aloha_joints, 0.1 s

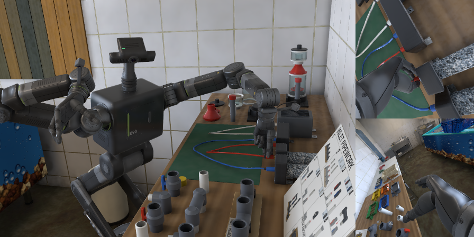R joints 37 117 20 139 -103 102 -19, 364 -414 306, 87 -10 -49, -16 -99 -7, 96, tips 15 -12 123, 21 106 124, 4 106 125, -13 107 122, -28 104 102. L joints 121 33 -112 72 -69 90 -19, 606 213 44, 30 -47 -83, 51 -66 55, 8, tips 13 -34 124, 25 -57 126, 4 -57 126, -10 -43 56, -22 -42 51. Torso joints 171. Base. Camera 1259 -855 669, -68 64 -35, 70 71 -7
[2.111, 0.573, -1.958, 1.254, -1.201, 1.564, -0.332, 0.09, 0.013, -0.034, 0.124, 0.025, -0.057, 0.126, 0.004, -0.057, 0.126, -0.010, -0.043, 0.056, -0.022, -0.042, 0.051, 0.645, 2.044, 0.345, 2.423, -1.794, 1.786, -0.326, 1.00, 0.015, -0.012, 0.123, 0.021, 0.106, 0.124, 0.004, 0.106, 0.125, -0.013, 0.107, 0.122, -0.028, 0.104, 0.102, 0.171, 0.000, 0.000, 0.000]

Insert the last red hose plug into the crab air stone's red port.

[2.111, 0.573, -1.958, 1.250, -1.207, 1.559, -0.331, 0.00, 0.017, -0.053, 0.117, 0.022, -0.047, 0.122, 0.005, -0.048, 0.121, -0.010, -0.043, 0.057, -0.021, -0.041, 0.052, 0.642, 2.045, 0.346, 2.423, -1.795, 1.784, -0.325, 1.00, 0.015, -0.012, 0.123, 0.021, 0.106, 0.124, 0.004, 0.106, 0.125, -0.013, 0.107, 0.122, -0.028, 0.104, 0.102, 0.171, 0.000, 0.000, 0.000]
